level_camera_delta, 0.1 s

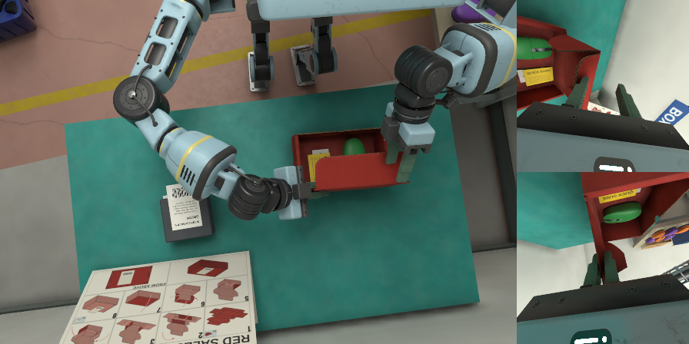R 158 904 19, 81 58 9, -12 1 99, 8. L 290 791 62, 2 68 -73, 10 -73 -68, 50. Base. Camera 1869, 1 100 7, 100 -1 0

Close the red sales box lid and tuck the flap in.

R500501499501500500497 L503512494519502506505 B500500500
